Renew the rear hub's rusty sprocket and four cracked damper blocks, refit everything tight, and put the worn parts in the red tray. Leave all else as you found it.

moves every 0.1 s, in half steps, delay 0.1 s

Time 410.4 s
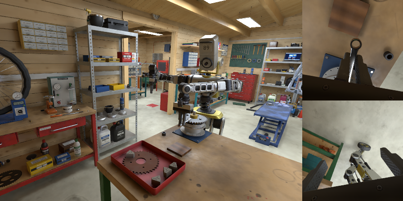C515 R502577608500600500506500600110e522550672 L546597471499600494424503565012e615540498

hold
hold
hold
L494498509505494505500
L508498493505484507500
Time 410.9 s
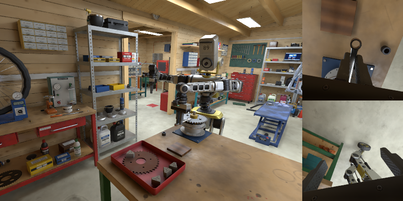C515 R502577608500600500506500600110e522550672 L544597473498600494432503573012e613541500

L510498492503486505500
L505498495
R500500498 L500490492
L497480487
L501460496
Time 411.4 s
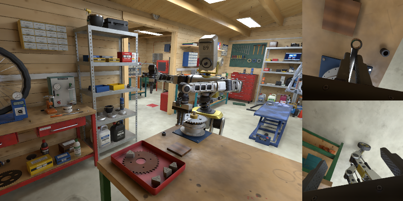C515 R502577608500600500507500600110e522550672 L545596472495600495426500567012e615540497

R500500502 L508444508500494500500
L532442505502464500500
L556452490506428501500e558460468
L574470479507402504500e578462460
L585486478507390504500
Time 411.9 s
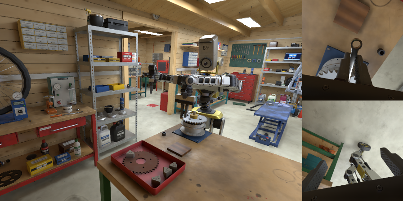C515 R501577608500600500507500600110e522550672 L551584471496600495411498545012e622532494

L589498477507386504500
L587504476507384504500
L587512478508382502500
L585518478508382502500
L585520478506384501500e576490488
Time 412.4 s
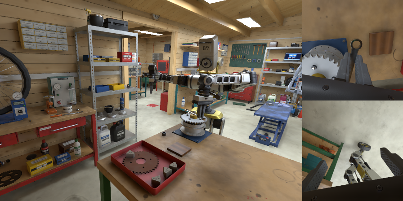C515 R501577608500600500507500600110e522550672 L574583464496600497417495445012e646527485

L587520478506384501500e575488494
L585518478506384501500e572494497
L585518478508382502500e570500499
L585518478506382499500e569500503
L583522477506384499500e566500506
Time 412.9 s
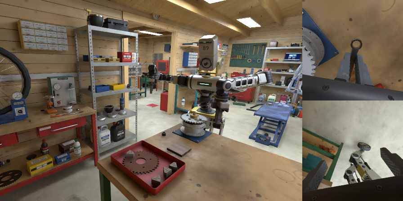C515 R501577608500600500507500600110e522550672 L597589458496600499511499401012e666526483

L578532478506384499500
L574540479506384499500
L569550482504384499500e553530503
L567554482505384497500e550534505
L567558482505384497500e546542504
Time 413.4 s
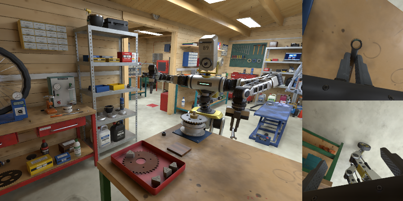C515 R501577608500600500506500600110e522550672 L617598452497600501593503463012e682529484

L565558482505384497500
L561562485505386497500
L552564487504394499500e531536507
L530568492502434498500e514534501
L511568496500476498500e495526495
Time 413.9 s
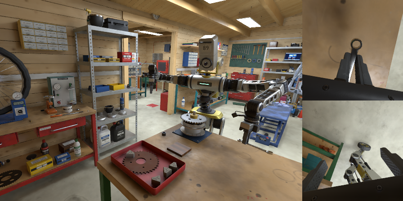C515 R501577608500600500507500600110e522550672 L634615448497600503578501562012e693539485

L498552500
L498534500
L500514500
hold
hold
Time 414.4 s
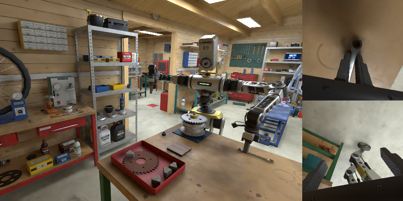C515 R502577608500600500506500600110e522550672 L635627447497600503571500570012e691544484

hold
R511514449500500500493 L500502500500500500516
R520526400500500500484 L500496500
R524534374 L498468498500502500500
R526534373500500500492 L503434503500504500500
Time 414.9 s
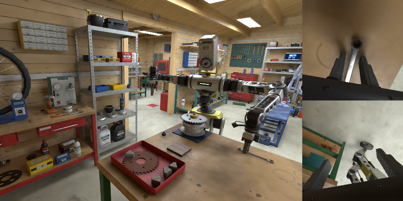C515 R503580598500600500506500600094e516548665 L635626448497600503571500570028e691544484

R528534373 L529412525498510500500
R526534373498500500492 L560408546498516498500
R526534373e460502374 L579414560498518498500e550496532
R526534373498500500492e473502373 L589420569498518500500e599522573
R524534370 L594426574498518502500
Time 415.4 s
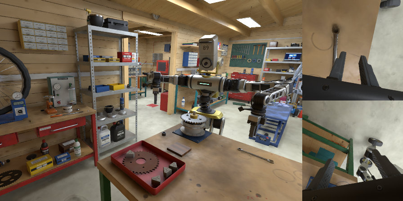C515 R511590560500600500506500600070e500548634 L648603457499600502579500561028e707540493

R526532371498500502492 L597428572500518498500
R526532371 L593426572501520496500
R523534376500500500492 L589430569500518498500
R520528400 L572446555500514498500
R515520423 L549462537501510496500
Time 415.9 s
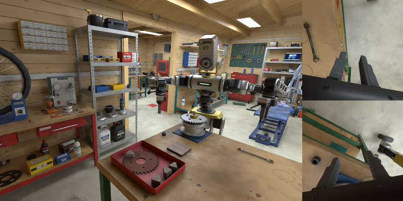C515 R517598530501600501506499600054e500551599 L671585474498600499587502549028e727554514

R510516437 L536470531503508497500e516492528
R511516439498498502492 L535474528502506498500e524474540
R516522418 L525482518500504498500e516478528
R522530392498500500496 L509492506500502500500
R520536398
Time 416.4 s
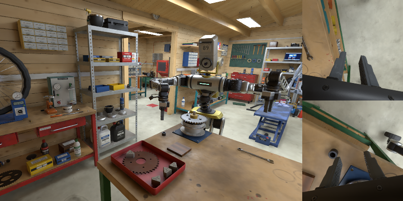C515 R521605507500600500506500600042e507553581 L681577482500600499591500542028e732554523

R514536427
R506522462
R501508486
hold
R500500500500500502500
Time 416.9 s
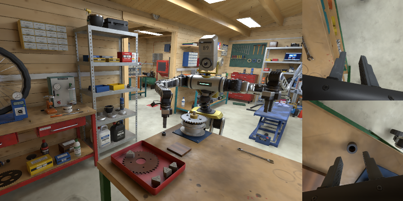C515 R524611494501600500506500600042e518555566 L681577482500600500591500542028e732553523

hold
R500502500
R498522500
R498548500
R498556500
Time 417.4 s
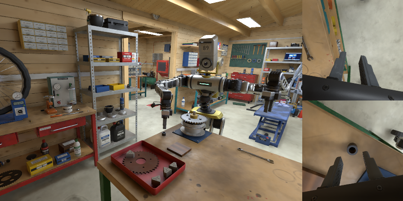C515 R524614494500600500506500600042e518556566 L681577482500600500591500542028e732553523

R498552500
R500542500
R500534500
R500520498
R500508500
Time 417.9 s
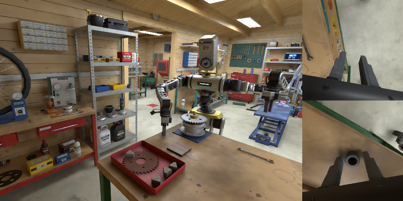C515 R523626493500600500506500600042e520562565 L681577482500600500591500542028e732553523

hold
hold
R500500500500500500460
R500500500500500500460
R500500500500500500465
hold
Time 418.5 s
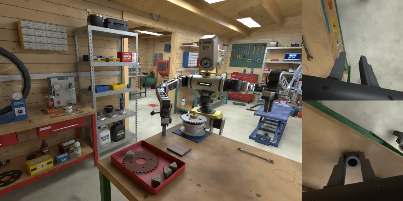C515 R523626493500600500506500600027e520563565 L681577482500600500591500542028e732553523

R500498500
R500472500500498500500
R502436500500496500500
R524406503500492500500
R551390511500486500500
R574388516500482500500
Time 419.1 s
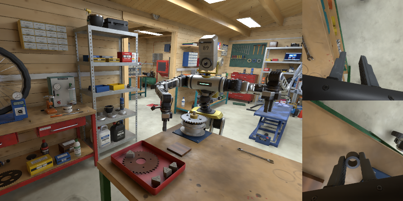C515 R525614494500600500503500600027e518557566 L681577482500600500591500542028e732553523

R588394517500482498500
R602408520502482498500
R616424523502482500500
R623440525502482500500
R625450526500482498500
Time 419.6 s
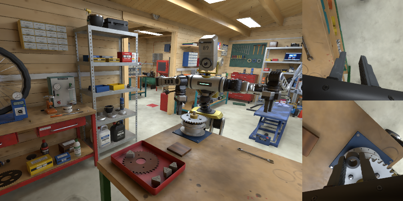C515 R550588499499600499486500599027e520545563 L681577482500600500591500542028e732553523

R604466521500486498500e534462477
R577484515500490500500e528462484
R543496509500494500500e516480491
hold
hold
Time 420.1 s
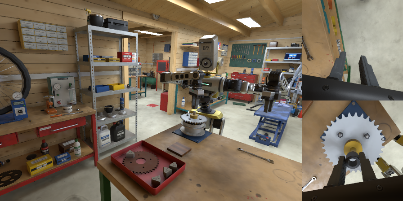C515 R574581503499600500475500597027e528537558 L681577482500600500591500542028e732554523

hold
R500516500
R498532500
R498538500
R498534500
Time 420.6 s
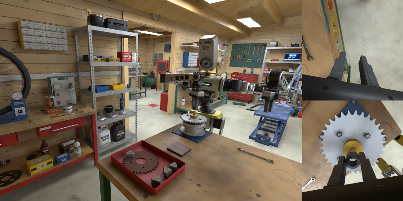C515 R574584503500600500474500597027e528539558 L681577482500600500591500542028e732554523

R500532500
R500530500
R500520500
hold
hold
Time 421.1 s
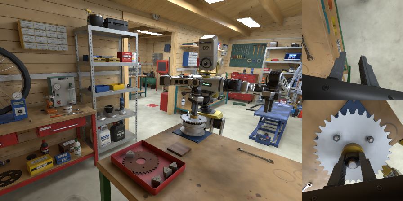C515 R574592503500600500474500597027e527543558 L681577482500600500591500542028e732554523

R500500500500500500515
hold
hold
R500500500
R500482502
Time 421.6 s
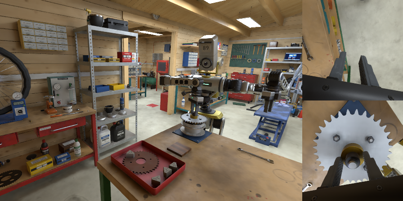C515 R574592503500600500475500597042e527543558 L681577482500600500591500542028e732554523

R499450506
R491432531500492500518
R479436575502482498500
R470444608500476498532e436464570
R465452623500472500500e434458584
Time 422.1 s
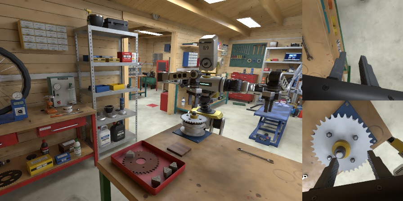C515 R571578514500600500466500594074e522538562 L681577482500600500591500542028e732554523

R466456628502472500518e439468589
R466458626502472500500e448464597
R468460620502472500514e456468599
R472464609502474498500e466482589
R481476578502482498500
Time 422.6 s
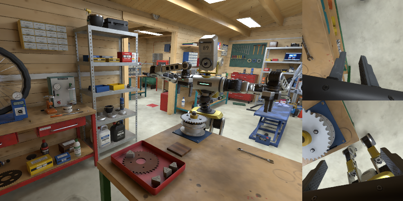C515 R563568544500600499446501584110e507528587 L681577482500600500591500542028e732553523

R490488537
hold
R500500498502500500500
hold
hold
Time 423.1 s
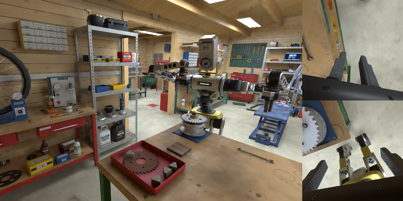C515 R561564554500600500439500579110e504527596 L681577482500600500591500542028e732553523

hold
hold
hold
hold
hold
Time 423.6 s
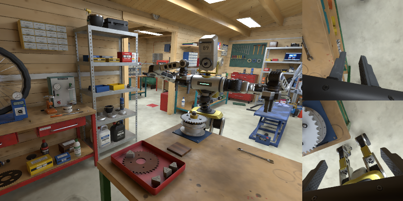C515 R561564554500600500439500579110e504527596 L681577482500600500591500542028e732553523

hold
hold
hold
hold
hold
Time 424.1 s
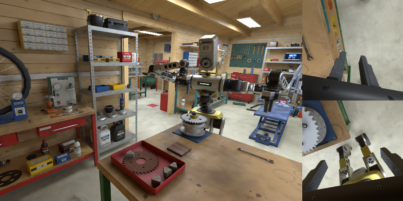C515 R561564554500600500439500579110e504527596 L681577482500600500591500542028e732553523

done
